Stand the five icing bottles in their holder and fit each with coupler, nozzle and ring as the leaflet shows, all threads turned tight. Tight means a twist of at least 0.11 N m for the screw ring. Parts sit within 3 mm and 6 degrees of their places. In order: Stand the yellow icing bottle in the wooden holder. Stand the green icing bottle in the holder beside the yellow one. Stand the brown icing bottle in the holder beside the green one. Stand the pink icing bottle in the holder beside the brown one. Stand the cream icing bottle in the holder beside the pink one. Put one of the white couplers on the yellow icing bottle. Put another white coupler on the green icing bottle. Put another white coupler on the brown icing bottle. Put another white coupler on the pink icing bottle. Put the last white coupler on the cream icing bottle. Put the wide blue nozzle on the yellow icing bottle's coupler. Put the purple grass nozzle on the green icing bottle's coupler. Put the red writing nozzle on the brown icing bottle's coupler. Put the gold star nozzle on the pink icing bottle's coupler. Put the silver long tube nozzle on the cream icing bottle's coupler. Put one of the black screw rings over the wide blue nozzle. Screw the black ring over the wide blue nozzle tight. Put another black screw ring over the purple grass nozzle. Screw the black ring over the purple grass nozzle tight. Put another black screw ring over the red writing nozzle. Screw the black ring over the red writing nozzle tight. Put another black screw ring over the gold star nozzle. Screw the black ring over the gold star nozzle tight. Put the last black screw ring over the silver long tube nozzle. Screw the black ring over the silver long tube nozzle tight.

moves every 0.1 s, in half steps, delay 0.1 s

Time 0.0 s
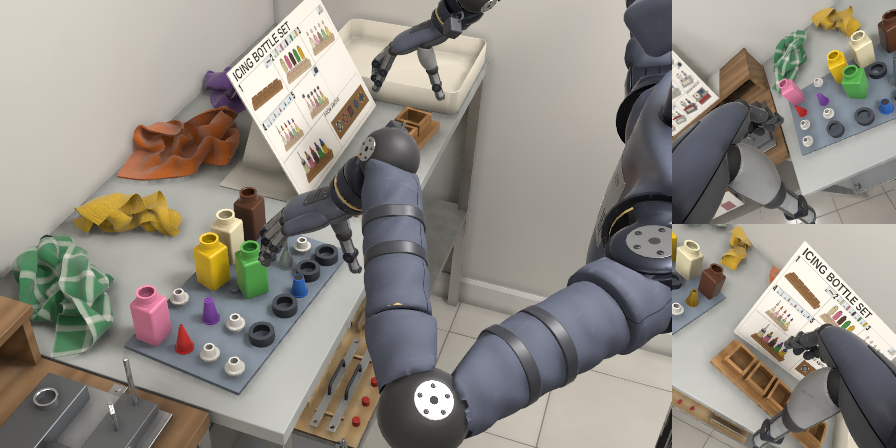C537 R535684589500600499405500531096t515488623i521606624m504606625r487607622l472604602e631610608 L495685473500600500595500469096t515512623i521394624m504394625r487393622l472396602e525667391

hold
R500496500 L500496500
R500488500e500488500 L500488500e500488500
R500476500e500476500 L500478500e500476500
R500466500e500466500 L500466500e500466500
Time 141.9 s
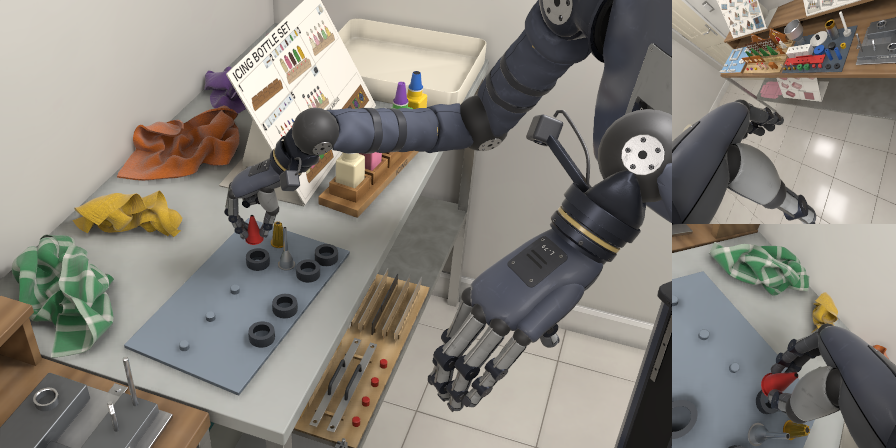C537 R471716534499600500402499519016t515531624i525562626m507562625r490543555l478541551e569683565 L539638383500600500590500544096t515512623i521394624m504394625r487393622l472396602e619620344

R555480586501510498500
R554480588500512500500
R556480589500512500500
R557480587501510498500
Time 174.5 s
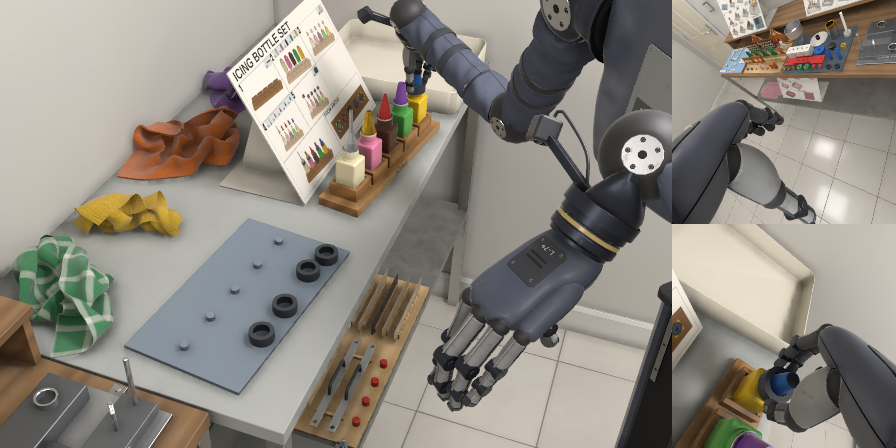C537 R544714652499600500563501578035t516519624i524570625m506570625r490543556l478542551e574682567 L539638383500600500590500544096t515512623i521394624m504394625r487393622l472396602e618620344

R501498498501582498500
R501498498499538497500
Rt500515497
hold
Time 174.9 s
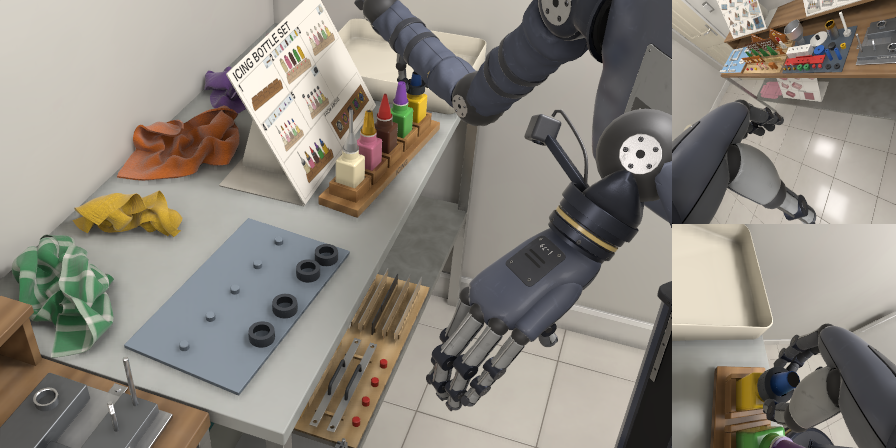C537 R545714652500600500587500550035t516519624i524570625m506570625r490543556l478542551e564677571 L539638383500600500590500544096t515512623i521394624m504394625r487393622l472396602e618620344

hold
hold
hold
R499498502t500510498i499494499m500496499
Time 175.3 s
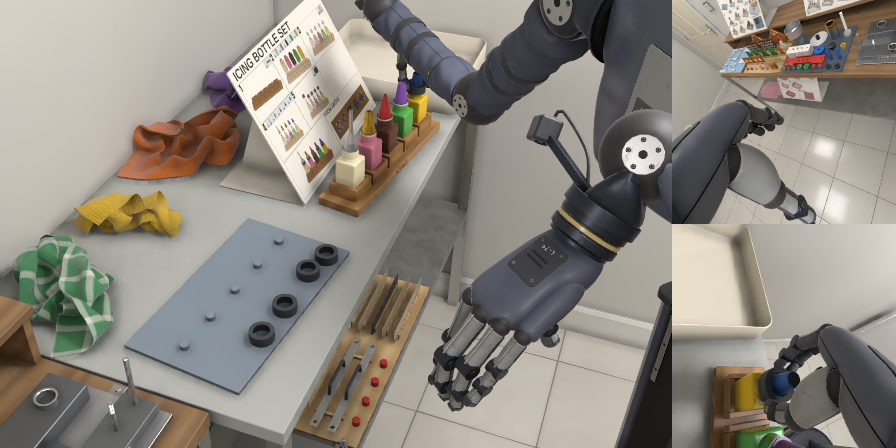C537 R545714652500600500587500550035t515519624i524570625m506570625r490543556l478542550e564677571 L539638383500600500590500544096t515512623i521394624m504394625r487393622l472396602e618620344

R498496499t500503500i500498500m500499500
R498494499t500499500i500501500m500501500
R499494497500492500500t500498500i500502500m500502500
R499494497500456500500t500497500i500504500m500503500e546524486
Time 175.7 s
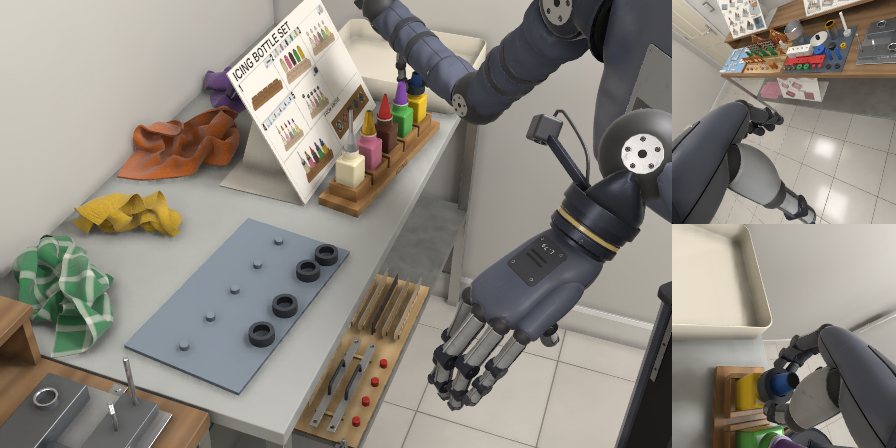C537 R544713652500600500585500552039t515517624i524571626m506571625r490543556l478542551e565678570 L539637383500600500590500544096t515512623i521394624m504394625r487393622l472396602e618620344

R501498498499416502500t500496500i500505500m500505500
R504500498499396502500t500498500i500506500m500505500r500499502l500499501
R504498500502392501500r500498506l501498505e608522482
R502498501502392501500t500501500m501502500r500498504l500498504
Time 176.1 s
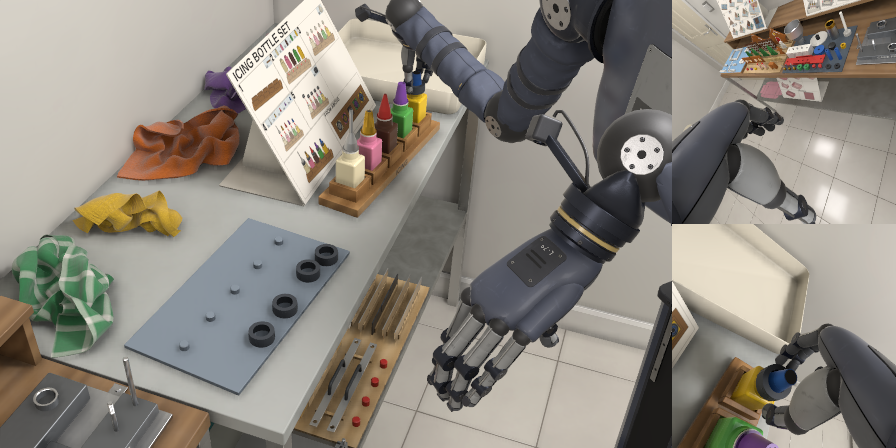C537 R544713652500600500531500595048t515515624i524578626m506577625r490542558l478541552e584684566 L539637382500600500590500544096t515512623i521394624m504394625r487393622l472396602e618620344

R502500501500392500500r500498507l501499506
R501502503499392502500
R501500503499392502500i500499500r500499505l501500504
R502500501499392502500l500500502
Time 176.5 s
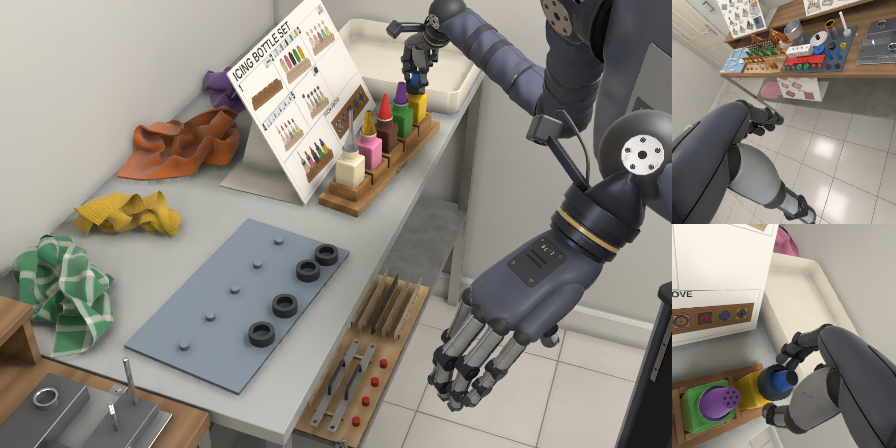C537 R544713652501600500453501588048t515515624i524578626m506577625r490540565l479539558e605680570 L539638383500600500590500544096t515512623i521394624m504394625r487393622l472396602e618620344

R502500501499392502500
R501500503498392503500l500500501
R498502503498392503500e489446564
R498502503499392502500
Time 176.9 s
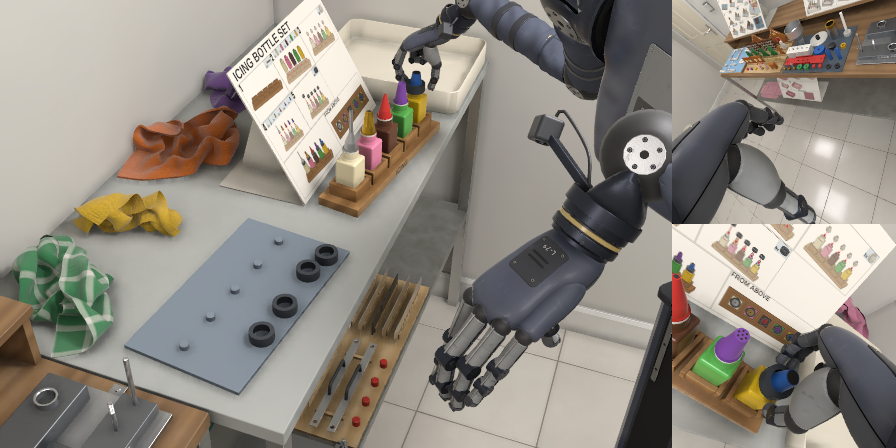C537 R545713652501600500404501526047t515515624i524578626m507578625r490540566l479539559e611667583 L539638383500600500590500544096t515512623i521394624m504394625r487393622l472396602e618620344

R496502502499394502500
R497500501499402502500
R497502498500410500500
R498500499502432501500
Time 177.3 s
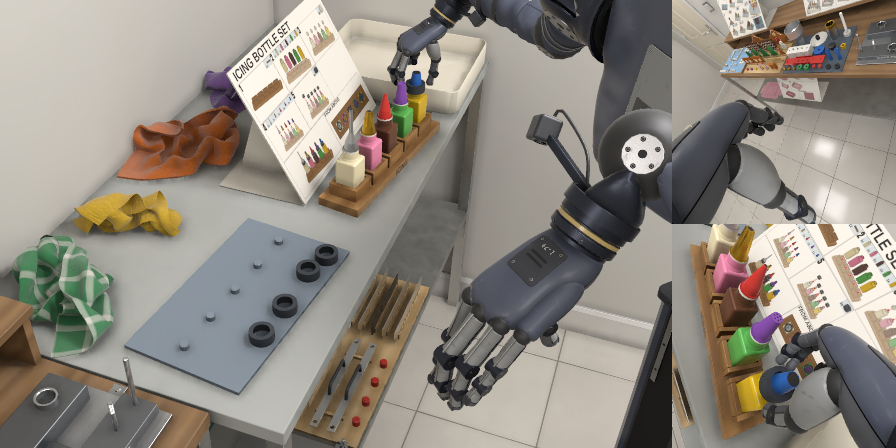C537 R544714652500600500411500454047t515515624i524578626m507578625r490540566l479539560e596654597 L539637383500600500590500544096t515512623i521394624m504394625r487393622l472396602e618620344

R498498499500468500500
R501500498500492500500
hold
hold
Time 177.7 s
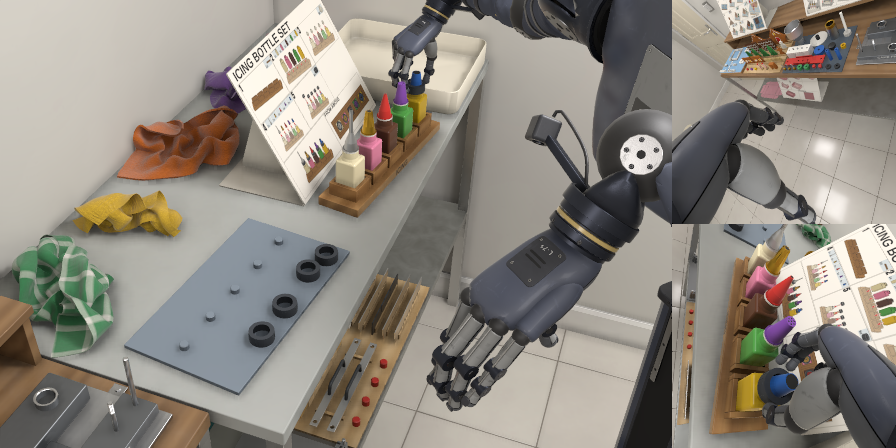C537 R544714652500600500419500442047t515515624i524578626m507578625r490540566l479539560e591651599 L539638383500600500590500544096t515512623i521394624m504394625r487393622l472396602e618620344

Rt500505500i500494500m500495500
hold
Rt500505500i500494500m500495500
Rt500499500i500494500m500495500
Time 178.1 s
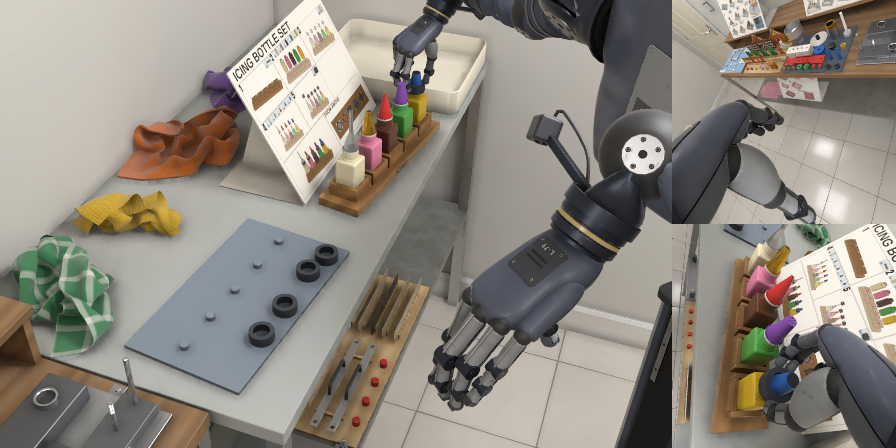C537 R544714652500600500418500442039t515519625i524572626m506573625r490540566l479539560e591651599 L539638383500600500590500544096t515512623i521394624m504394625r487393622l472396602e618620344

Rt500499500i500494500m500495500
Ri500499500m500495500
Rt500507499i500498499m500499499
Rt501514498i499496499m500498499r500500498l500500498
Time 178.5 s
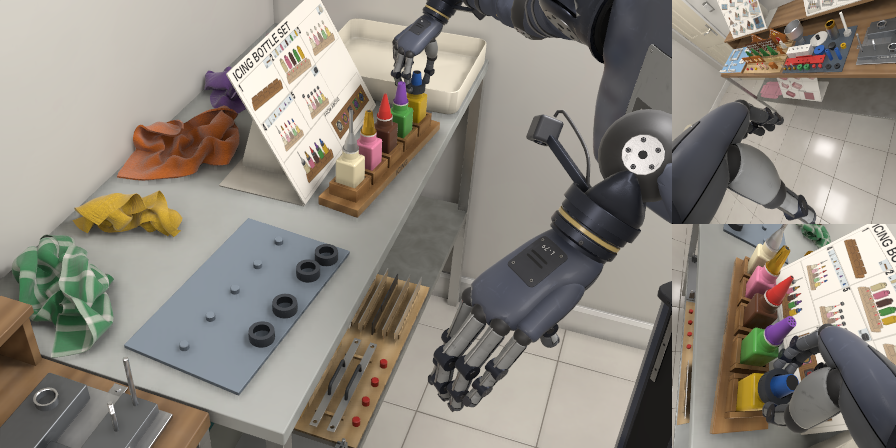C537 R544714652500600500418500442038t515517625i524570626m507570626r490540566l479539560e591651599 L539638383500600500590500544096t515512623i521394624m504394625r487393622l472396602e618620344

Rt501516497i499494498m500497498r500500497l501500497
Ri499493498m500495498
R500500500500520500500i499491498m499493498r500500497l501501497
R499500502500556500500r500500497
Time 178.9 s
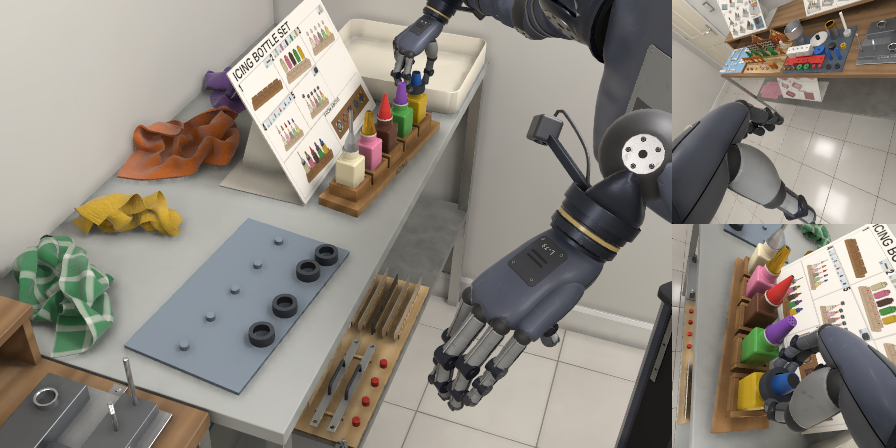C537 R544714652500600500415500447036t515520624i524570625m506571625r490540563l479540556e593652598 L539637383500600500590500544096t515512623i521394624m504394625r487393622l472396602e618620344

R502500501500582500500t501514497l500500498
R503500499500598500500t501515497m500493498r500500497l500500498
R500500500500604500500l500500498e567560433
R499502502500604500500r500501497l500501498
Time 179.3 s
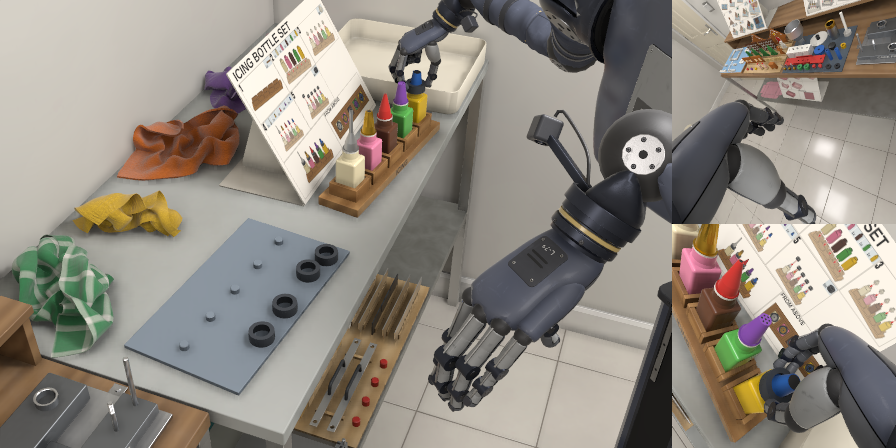C537 R544714652501600500401501513035t515520624i524569625m506571625r491540559l479540554e609665586 L539637383500600500590500544096t515512623i521394624m504394625r487393622l472396602e618620344

R499502502500604500500
R500502500500604500500e504550444
R502500501502604501500r499501499l500501498
R502502501500606500500
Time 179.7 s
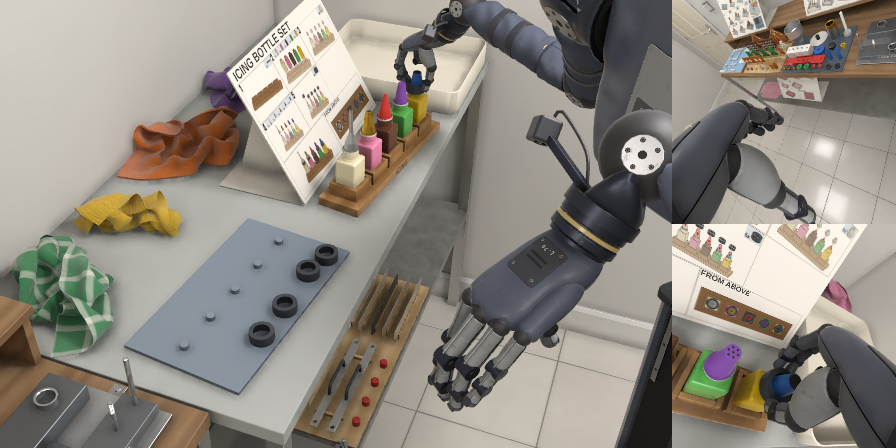C537 R544714652500600500438500578035t515520624i524569625m506571625r490541558l479541552e611676574 L539638383500600500590500544096t515512623i521394624m504394625r487393622l472396602e618620344

R502502501500608500500
R502502501498608499500r500501499
R502502501499608497500
R502502501499610497500
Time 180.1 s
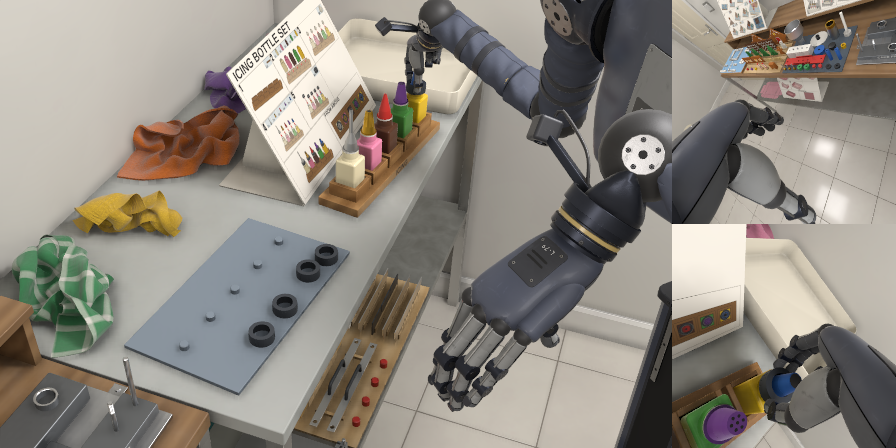C537 R544714653499600500513500599035t515520624i524569625m506571625r490542556l478542551e593683568 L539638383500600500590500544096t515512623i521394624m504394625r487393622l472396602e618620344

R503502499498610499500r500502499
R503502499498608499500
R501500498497604498500
R501500498498568496500
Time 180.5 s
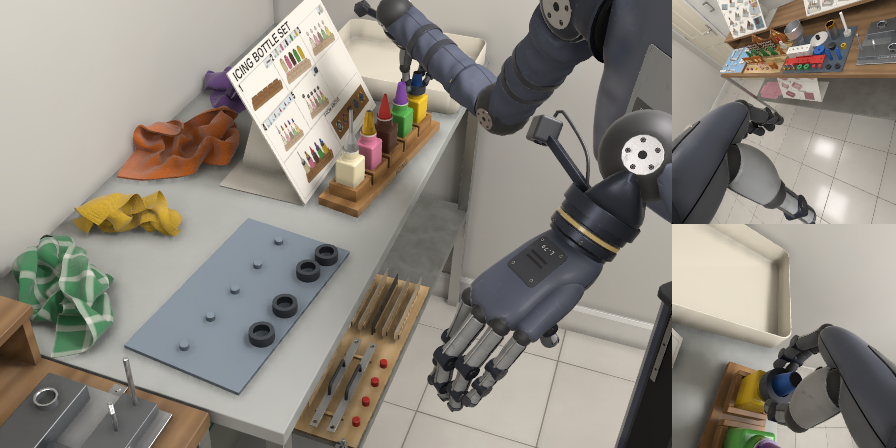C537 R544714653499600500580501560035t515520624i524569625m506571625r490543556l478542551e569679571 L539638383500600500590500544096t515512623i521394624m504394625r487393622l472396602e618620344

R501500498499526497500
hold
hold
hold
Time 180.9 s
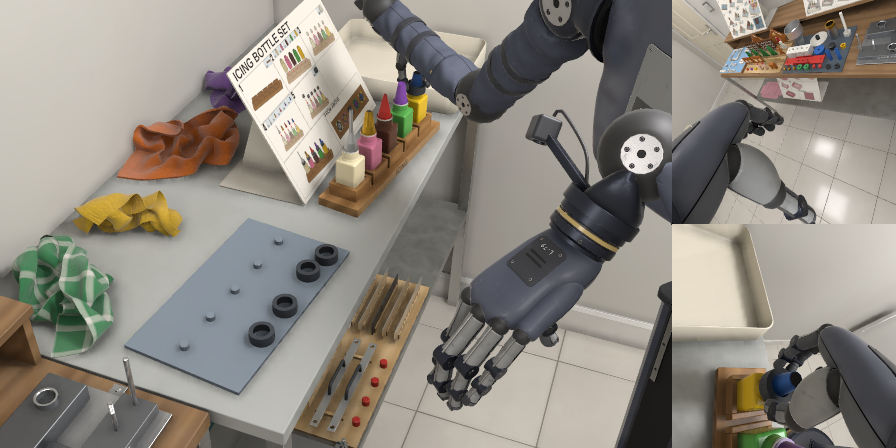C537 R545714652500600500587500550035t515520624i524569625m506571625r490543556l478542551e566677572 L539638383500600500590500544096t515512623i521394624m504394625r487393622l472396602e618620344

hold
hold
R497502501
hold
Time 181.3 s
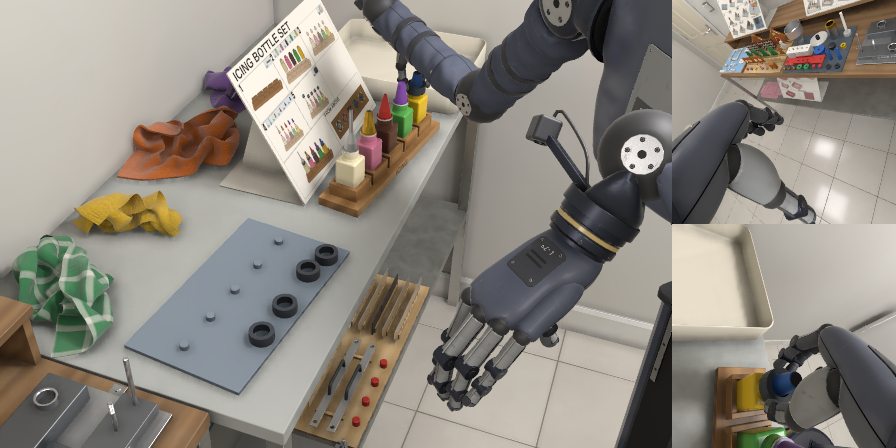C537 R544714653500600500586500550035t515520624i524569625m506571625r490543556l478542551e566677572 L539638383500600500590500544096t515512623i521394624m504394625r487393622l472396602e618620344

hold
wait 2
R500498500t501508499i499495499m500496499
R499496497t500501500i500499500m500499500
Rt500499500i500501500m500501500
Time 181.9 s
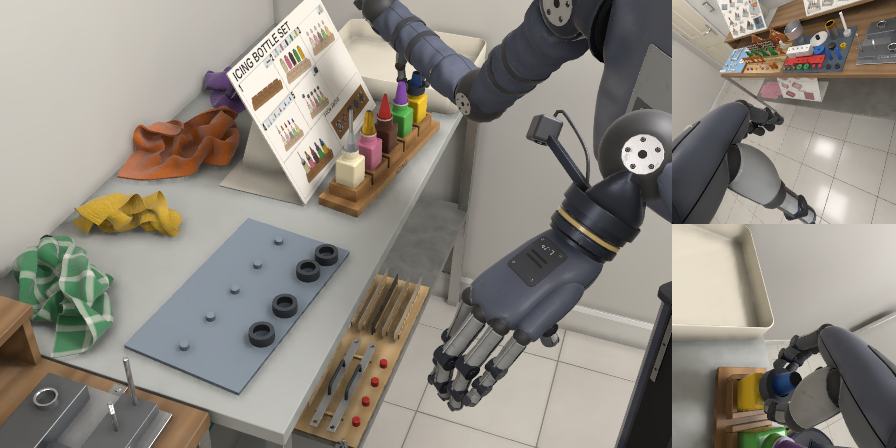C537 R544714652500600500586500550036t515519624i524569626m506571625r490543556l478542551e566677572 L539638383500600500590500544096t515512623i521394624m504394625r487393622l472396602e618620344

R498496499500492500500t500498500i500503500m500503500
R501496498500456500500t500497500i500504500m500504500
R501496498500416500500t500496500i500508500m500506500r500499502l500499501e586538475
R504498498500396500500t500497500r500498504l500498504
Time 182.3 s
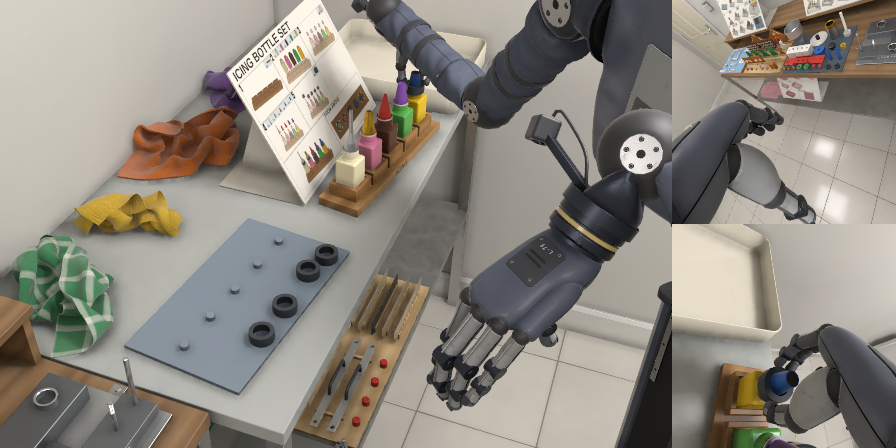C537 R544714652500600500566500575044t515516624i524575626m506575626r490543556l478542551e574681569 L539638383500600500590500544096t515512623i521394624m504394625r487393622l472396602e618620344

R503498499499392502500t500499500r500496505l500499503
R502500501499392502500t500501500i499501500r500498506l501499506e611504496
R501500503502392501500i499499500r500500504l501500503
R501500503502392501500r500500504l500500503
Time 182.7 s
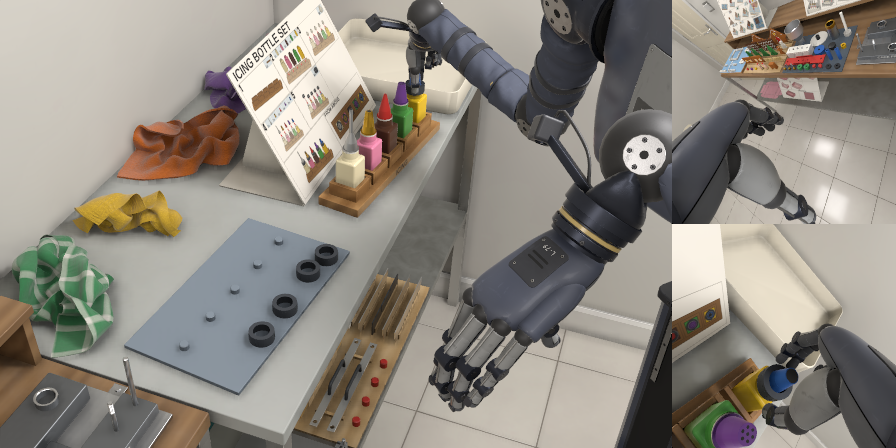C537 R544714652501600500491500600048t515515624i524578626m506578626r490540563l479540557e598683568 L539637383500600500590500544096t515512623i521394624m504394625r487393622l472396602e618620344

R502500501499392502500l500500502
R502498501499394502500r500500502
R501498503499396502500r500500502
R500500504499398502500l500500501e517444555
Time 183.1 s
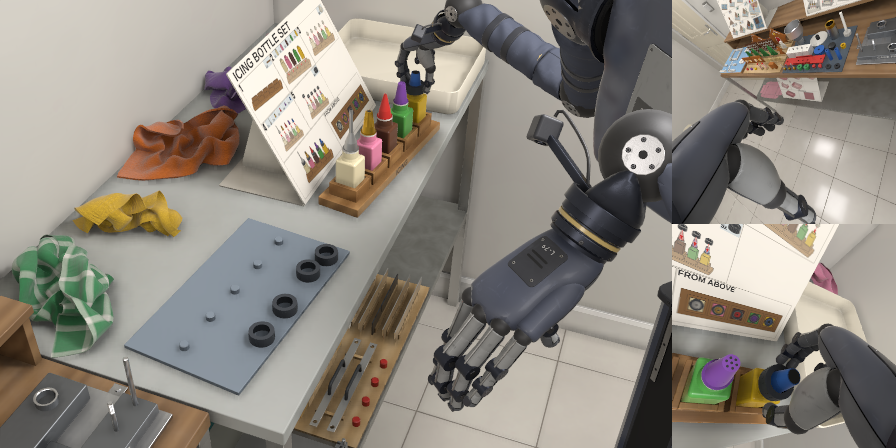C537 R544714652502600500423501563048t515516624i523578626m506578626r490540565l478540558e613672577 L539637383500600500590500544096t515512623i521394624m504394625r487393622l472396602e618620344

R500502504498398503500
R498502503498396503500l500499501
R496500502499394502500
R496500500502400501500
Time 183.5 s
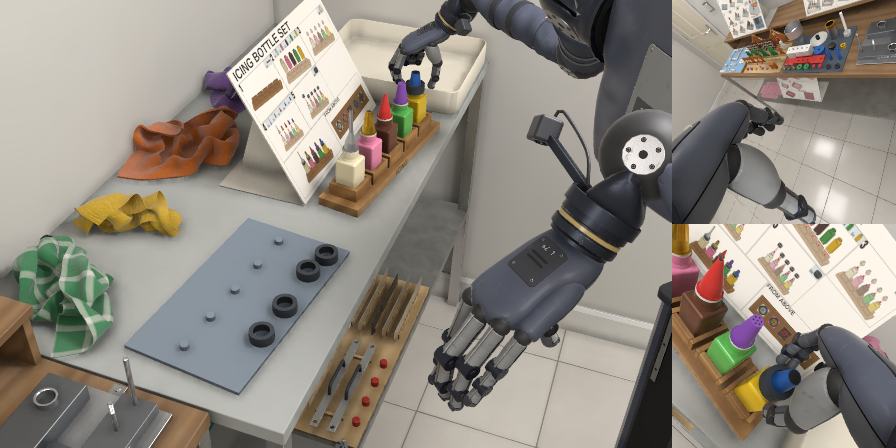C537 R544714652501600500400501491048t515516624i523578626m506578626r490540566l478539560e606660590 L539637383500600500590500544096t515512623i521394624m504394625r487393622l472396602e618620344

R497502501502410501500
R498502499500426500500
R498498499500458500500
hold
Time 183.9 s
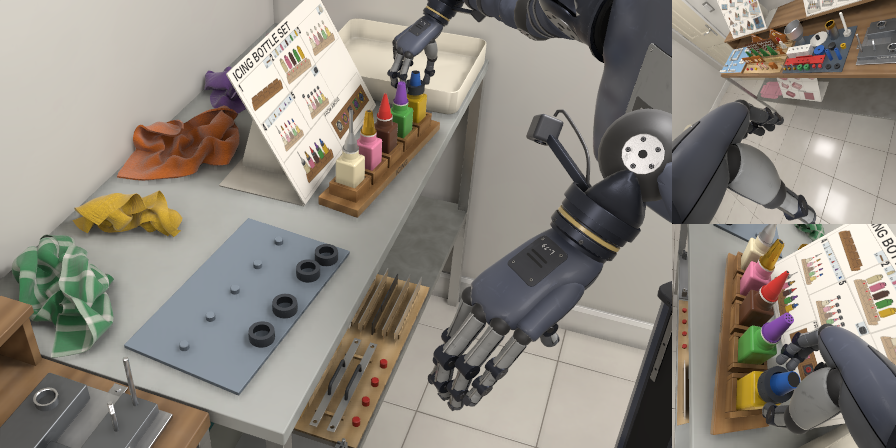C537 R543714652500600500418500442048t515516624i523578626m506578626r490540566l478539560e590650599 L539638383500600500590500544096t515512623i521394624m504394625r487393622l472396602e619620344

hold
R503500499
hold
Rt500505500i500494500m500495500
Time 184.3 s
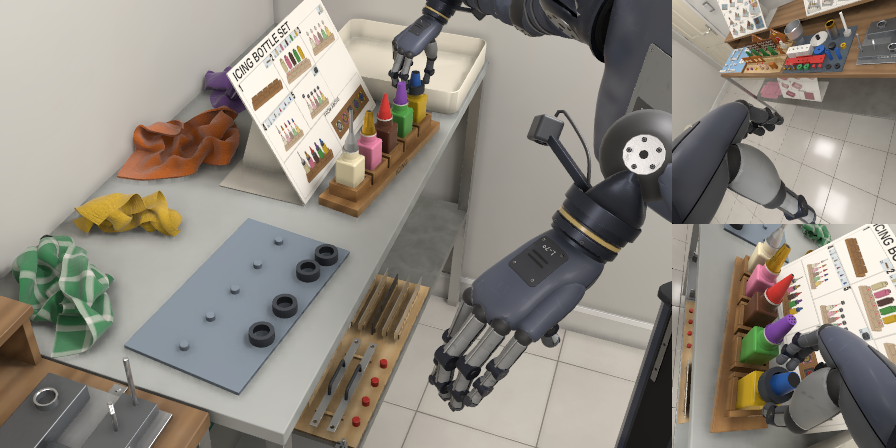C537 R544714652500600500419500442048t515516624i523578626m506578626r490540566l478539560e590650599 L539637383500600500590500544096t515512623i521394624m504394625r487393622l472396602e618620344

hold
Rt500505500i500494500m500495500
Rt500499500i500494500m500494500
Ri500498500m500495500
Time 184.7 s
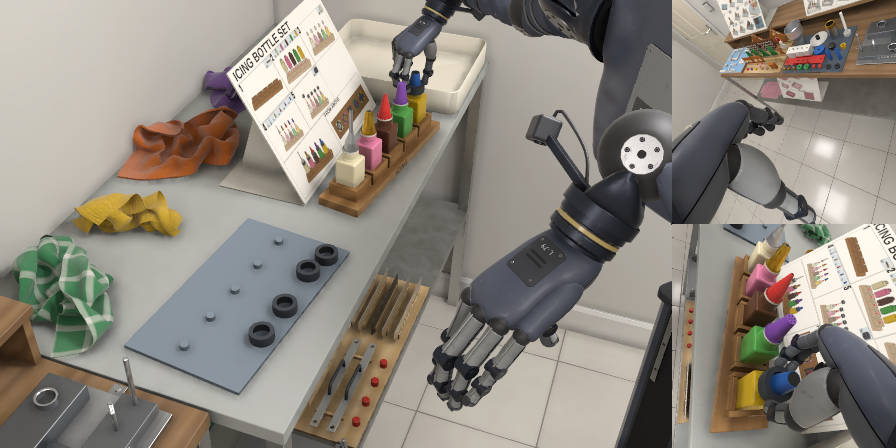C537 R544714652500600500418500442039t515519625i524572626m506572626r490540566l478539560e590650599 L539637383500600500590500544096t515512623i521394624m504394625r487393622l472396602e618620344

Rm500494500
Rt500503499i500497499m500499499
Rt501510499i500494499m500498499r500500498l501500499
Rt501513498i500493498m500497498r500500497l501500497
Rm500496499
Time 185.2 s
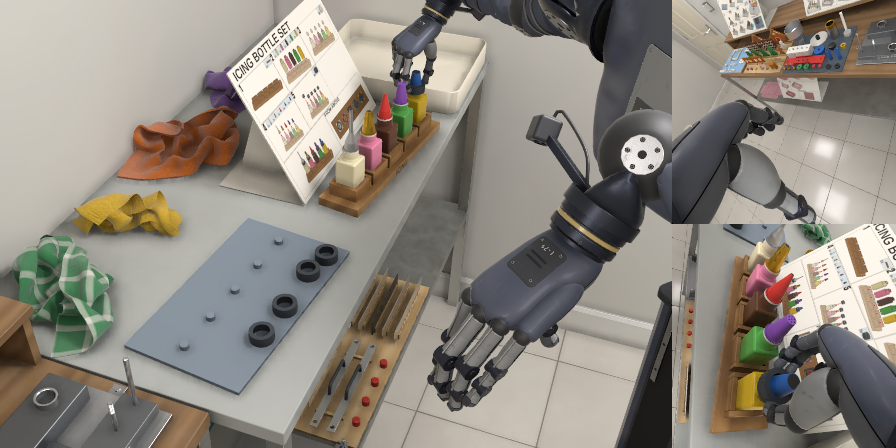C537 R544715652500600500418500442037t515518624i524570626m506570625r490540565l479539559e590650599 L539638383500600500590500544096t515512623i521394624m504394625r487393622l472396602e618620344

R500500500500510500500i499493498m500495498r500500497
R500500500500542500500r500500497l501501497
R502500501500570500500t501512499
R503500499500588500500t501513498i499492499m500495499r500500497
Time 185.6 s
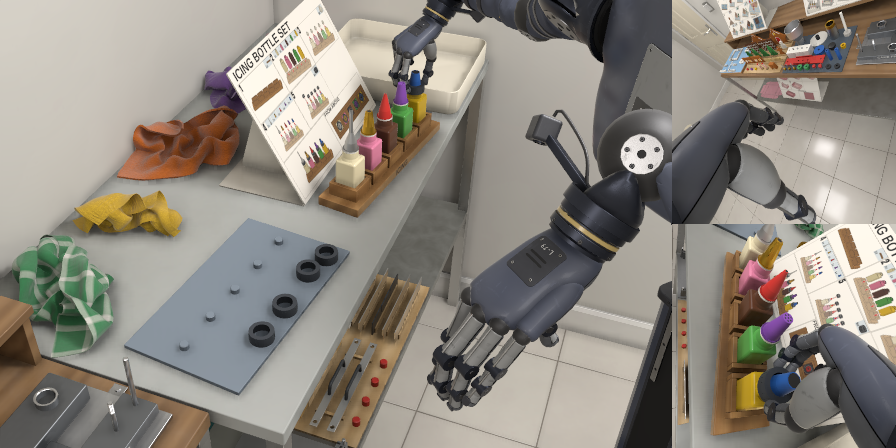C537 R543715652501600500408501460036t515519624i524569625m506569625r490540562l479539555e600656595 L539638383500600500590500544096t515512623i521394624m504394625r487393622l472396602e618620344

R502500501500600500500t502514498m500494499r500500497l500500498e578560438
R500500500501604503500t502515497i498491498m500493498l500500498
R500500500501602503500i498491498r500501497l500500498
R500502500500598500500l500501498e520544449
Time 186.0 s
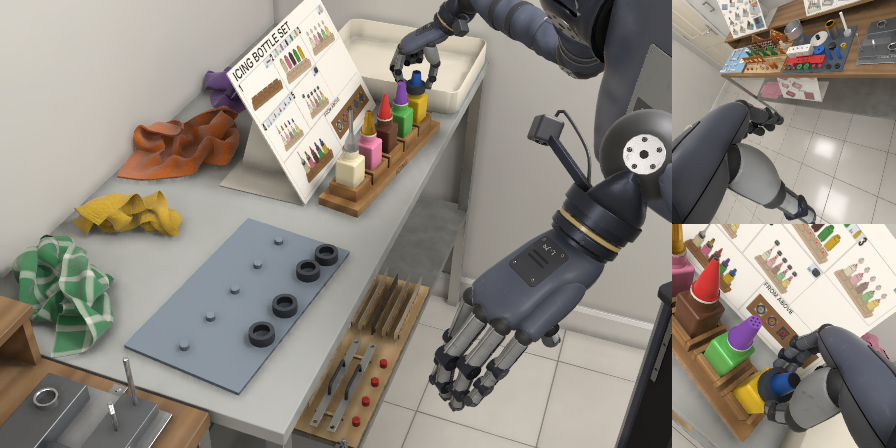C537 R544715653500600500405500532036t515519624i524569626m507569625r491540559l479540553e614667582 L539638383500600500590500544096t515512623i521394624m504394625r487393622l472396602e618620344

R499500502500598500500
R499500502500600500500
R500502500500604500500r499501499l500501499e440552456
R500500500500606500500
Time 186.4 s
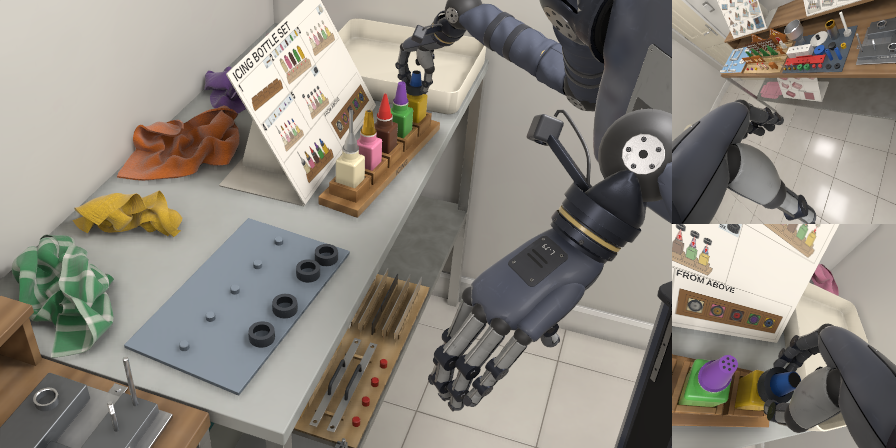C537 R544715653500600500451500587036t515519624i524569626m507569625r491541557l479541551e608678572 L539637383500600500590500544096t515512623i521394624m504394625r487393622l472396602e618620344

R500500500500608500500
R500500500499610497500t502515497r500502500
R502500501499610497500
R500500500498608499500
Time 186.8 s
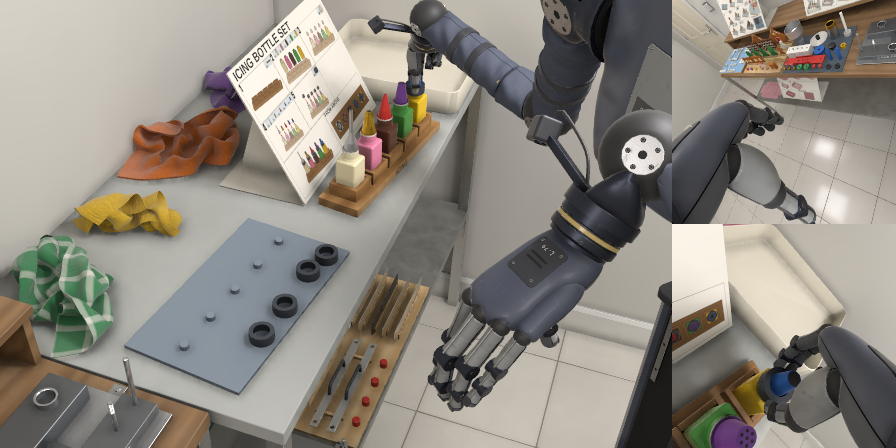C537 R544715653499600500529500596036t515519624i524569626m507569625r490542556l478542551e586683568 L539638383500600500590500544096t515512623i521394624m504394625r487393622l472396602e619620344

R501500498498608499500e393470525
R501500498499596497500
R499500497498556496500
hold
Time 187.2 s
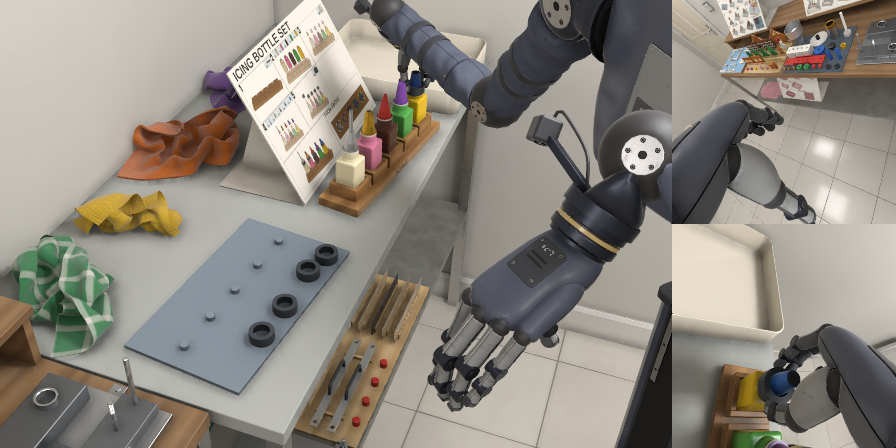C537 R544715653500600501585500553036t515519624i524569626m507569625r490543556l478542551e568677573 L539638383500600500590500544096t515512623i521394624m504394625r487393622l472396602e619620344

R501500498498502499500
hold
R500500500
Rt502509499i499494499m500496499
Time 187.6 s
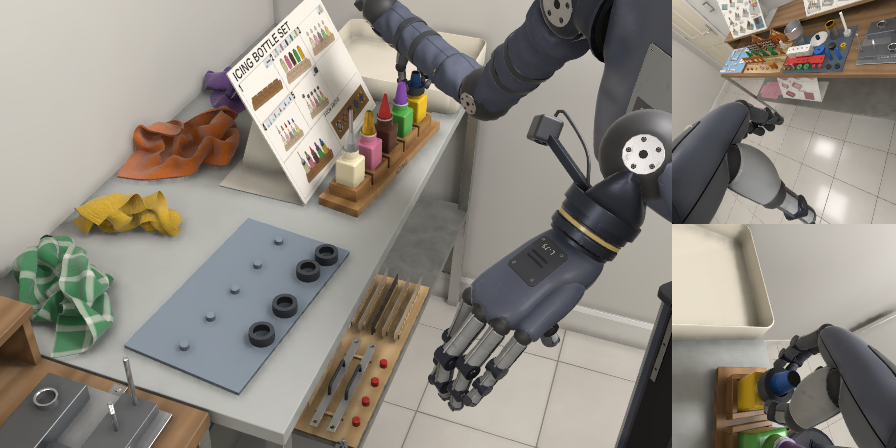C537 R544715652500600500587500550035t515519624i524569626m507569625r490543556l478542551e568677573 L539637383500600500590500544096t515512623i521394624m504394625r487393622l472396602e618620344

R500496500t500502500i500499500m500499500
R498494499t500499500i500501500m500501500
Rt500498500i500503500m500503500
R498494499500484500500t500497500i500504500m500504500
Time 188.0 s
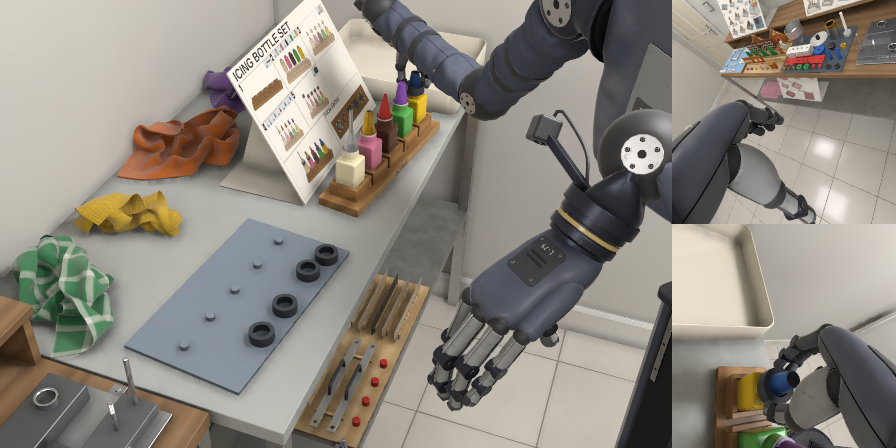C537 R544714652500600500586500550039t515517625i524571626m507570626r490543556l478542551e567676573 L539637383500600500590500544096t515512623i521394624m504394625r487393622l472396602e618620344

R501496498500444500500t500495500i500508500m500507500r500499501l500499501
R501500498500410500500t500498500i500506500r500500503
R504500498499396502500t500501500r500498506l500499504e609528480
R503498499499394502500t500502500r500499504l500499504
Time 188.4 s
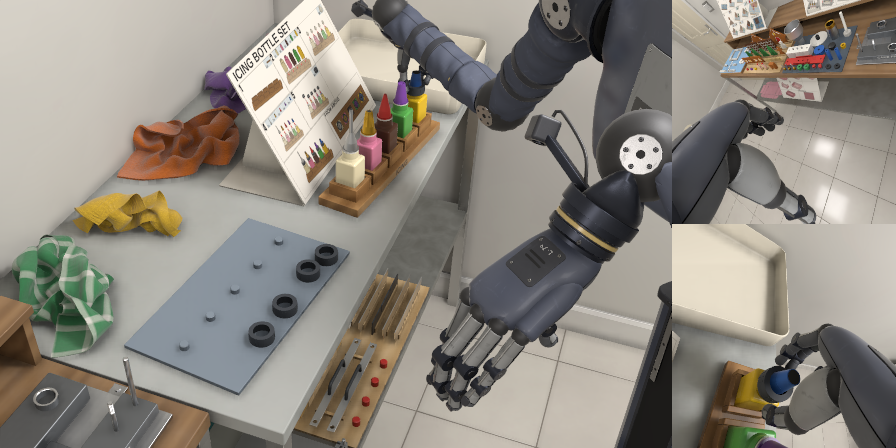C537 R544714652501600500554500584049t515514625i524578626m507577626r490543558l478541552e583682569 L539638383500600500590500544096t515512623i521394624m504394625r487393622l472396602e618620344

R503500502500394500500i500499500r500497504l501499506
R501500503502394501500r500498503
R499500502499394502500r500499503l500500503
R502500501499396502500r500500502l500500502
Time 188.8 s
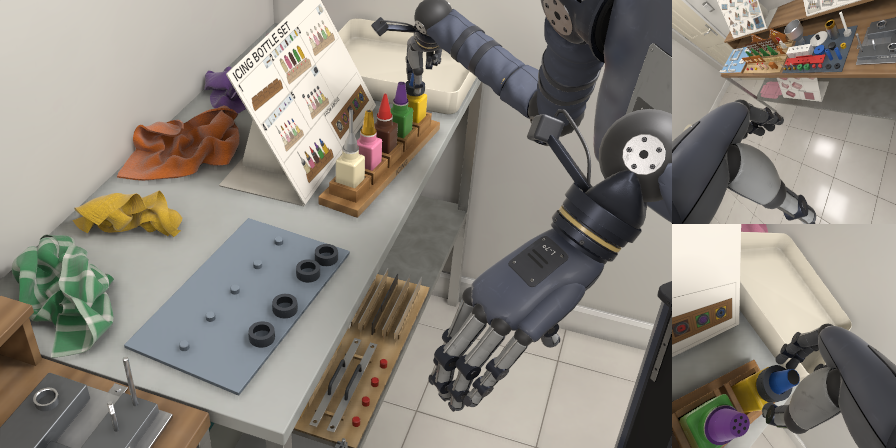C537 R544714652501600500477500597048t515516625i524578626m507578626r490539564l479539558e605680571 L539638383500600500590500544096t515512623i521394624m504394625r487393622l472396602e618620344

R502500501499396502500r500500502
R501500503498396503500r500500502
R500500504498398503500
R500502504499398502500
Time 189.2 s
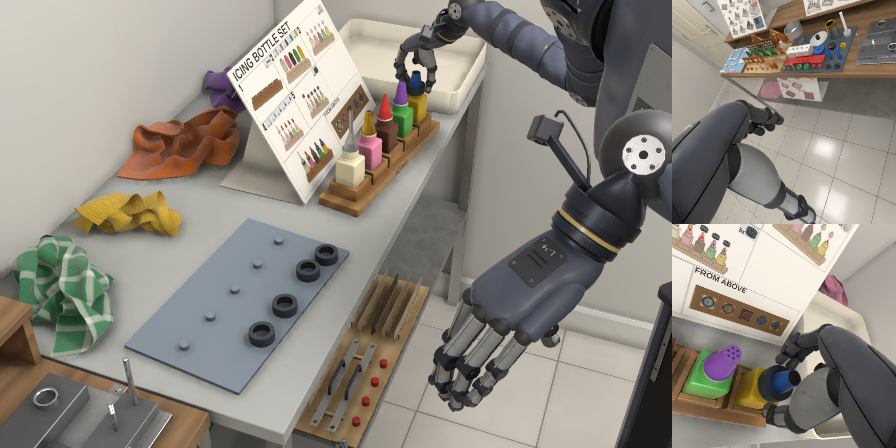C537 R544714652501600500415501553047t515516625i524578626m507578626r490540566l479539559e615667582 L539637383500600500590500544096t515512623i521394624m504394625r487393622l472396602e619620344

R499502502499396502500e453456558
R497500501499398502500
R496500500499404502500
R496502500500410500500
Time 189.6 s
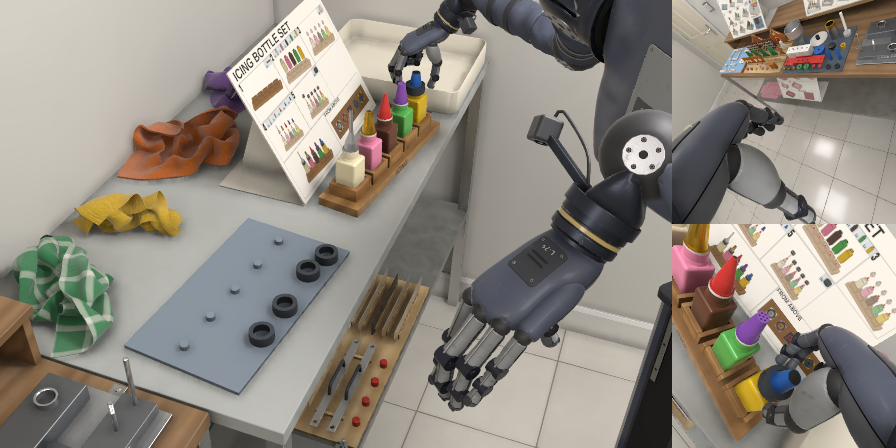C537 R544715653500600500402500481047t515516625i524578626m507578626r490540566l479539559e602656594 L539638383500600500590500544096t515512623i521394624m504394625r487393622l472396602e618620344

R498502499502440501500
hold
R503500499500496500500
hold
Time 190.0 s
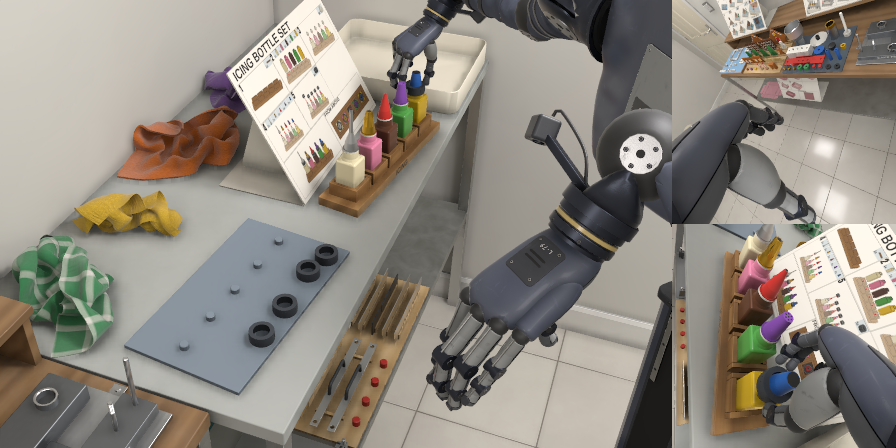C537 R543715653500600500415500448047t515516625i524578626m507578626r490540566l479539559e592651598 L539638383500600500590500544096t515512623i521394624m504394625r487393622l472396602e618620344

hold
Rt500503500i500495500m500497500
Rt500505500i500493500m500494500
Rt500505500i500493500
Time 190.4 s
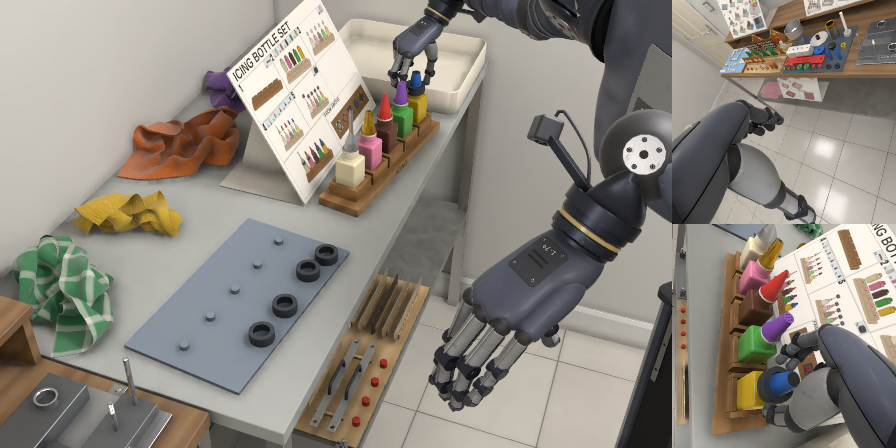C537 R544715653500600500415500448044t515517625i524575626m507577626r490540566l479539559e592651599 L539638383500600500590500544096t515512623i521394624m504394625r487393622l472396602e618620344

Rt500505500i500492500m500494500
Rt500499500i500497500m500494500
Ri500498499m500494500
Rt500504499i499494498m500499499
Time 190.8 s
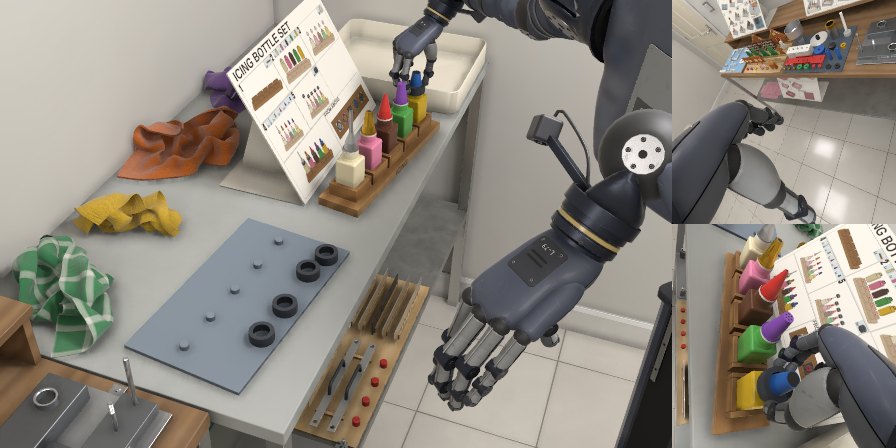C537 R544715653500600500415500448038t515517625i524571626m507570626r490540566l479539559e592651599 L539637383500600500590500544096t515512623i521394624m504394625r487393622l472396602e618620344

Rt501515497i499491498m500497498r500501498l500500499
Rt502523495i499488498m499494497r500500497l501500497
Rt502525494i498486497m499491497
R502498501500502500500r500500497
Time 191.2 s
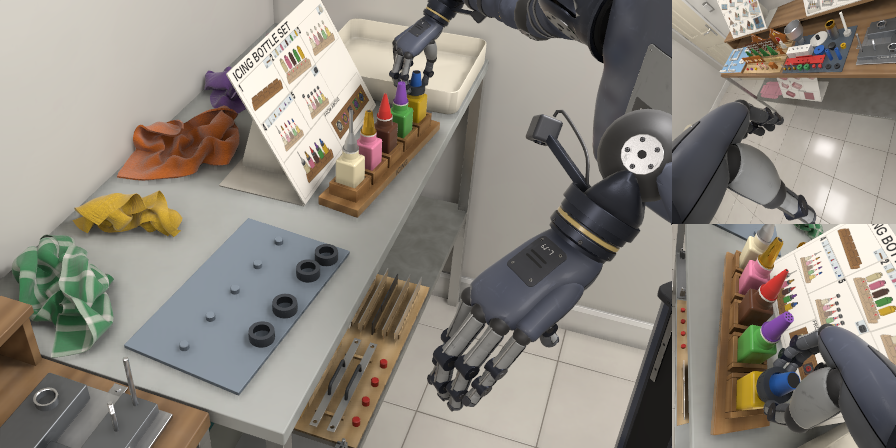C537 R544715653500600500415500448035t515520624i525570626m506569625r490540564l479539557e592651599 L539637383500600500590500544096t515512623i521394624m504394625r487393622l472396602e618620344

R500500500500530500500r500500497l500500498
R500500500501566498500r500500497l500500498
R503500499500588500500r500500497l500500498
R502500501500598500500r500500497l500501498
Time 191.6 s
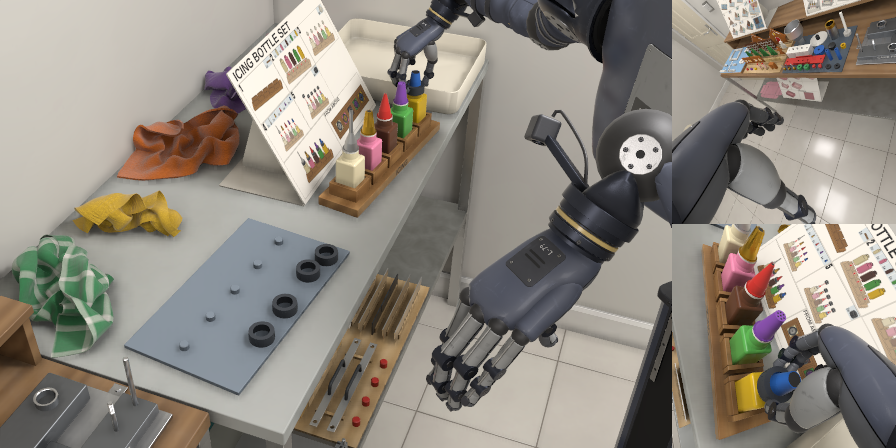C537 R544715653501600500403501477035t514520624i524569626m506569625r490540561l479540555e605659592 L539638383500600500590500544096t515512623i521394624m504394625r487393622l472396602e618620344

R502500501500600500500
R500500500502598501500t503523495i498485496r500501498l500501498e548540445
R500500500502596501500
R500500500500598500500e498546454
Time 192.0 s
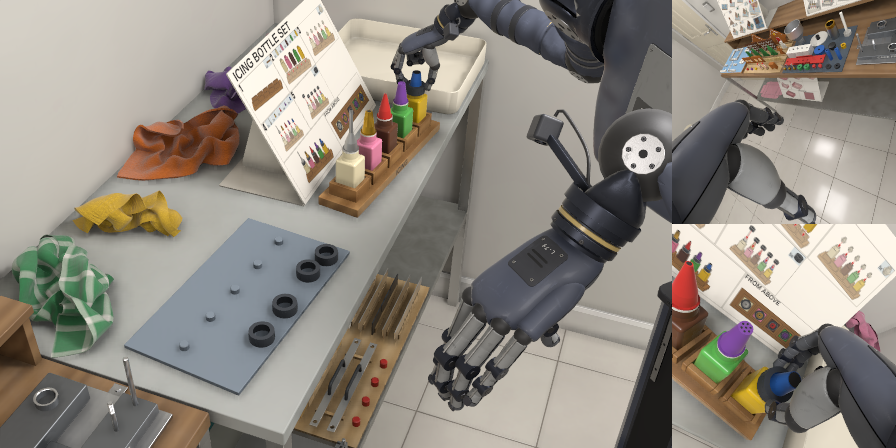C537 R544715653500600500413500548035t514520624i524569626m506569625r491540558l479541553e616668580 L539637383500600500590500544096t515512623i521394624m504394625r487393622l472396602e618620344

R502500501500600500500r499501499l500501499
R502500501500602500500
R500500500500602500500
R500500500501604498500r500501499l500500499
